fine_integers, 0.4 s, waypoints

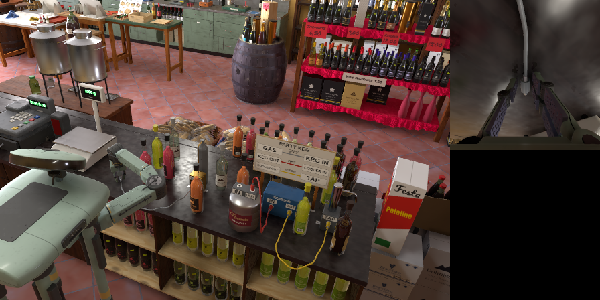R 744 178 24, 25 19 -95, -60 80 0, 28. Base. Camera -662 -914 1306, 80 25 -54, 32 -95 3
74368,17759,2450,-8982,26951,1478,2830,0,0,0

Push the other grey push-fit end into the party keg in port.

74365,17765,2470,-8887,27003,1339,94,16,34,3
